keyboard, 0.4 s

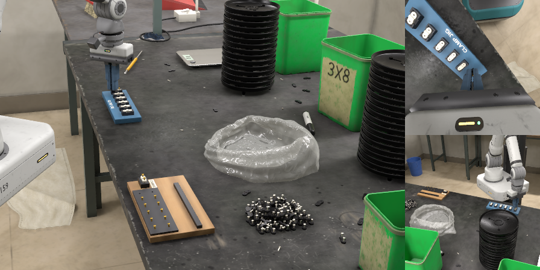R -235 582 1591, 0 100 0, -95 0 32, 4. Camera 1385, 1 42 91, 100 -3 0

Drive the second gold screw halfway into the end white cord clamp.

> a3 w4 k1 e48 x3
